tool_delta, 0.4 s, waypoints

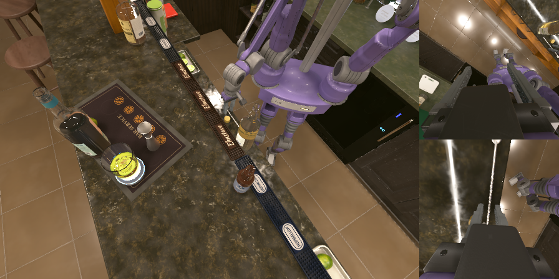R 109 847 611, 0 100 0, 88 0 48, 25. L 589 339 369, 0 100 0, -96 0 29, 80. Camera 1734, 2 89 46, 100 -2 0

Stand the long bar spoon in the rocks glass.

R500500505 L500500500
